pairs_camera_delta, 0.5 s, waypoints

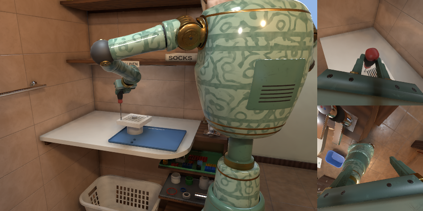R 465 8 1175, 0 97 26, 92 -10 38, 110. L -219 -78 1263, -43 36 83, 85 -14 50, 33. Base. Camera 514, 0 -97 -26

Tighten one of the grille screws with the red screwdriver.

R: position x=+0 y=+0 z=+0 | L: position x=+2 y=-24 z=-2 rotation rx=-0.5 ry=-1.4 rz=-0.6 grip=-33 | base forward=+0 left=+0 turn_left=+0.0
